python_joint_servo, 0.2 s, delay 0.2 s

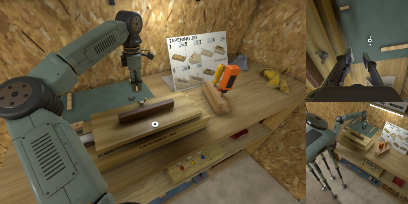R joints -26 108 76 85 71 106 36, 725 -177 138, -1 0 -100, 99 -17 -1, 33. Torso joints 618. Base. Camera 233 -35 475, 68 -32 -66, -42 -91 0
arm.servo_j([-0.451, 1.892, 1.319, 1.478, 1.247, 1.842, 0.623])
arm.gripper.move(0.033)
torso.move(0.618)
base.move(0.000, 0.000, 0.000)

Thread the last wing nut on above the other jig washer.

arm.servo_j([-0.422, 1.811, 1.416, 1.368, 1.359, 1.762, 0.724])
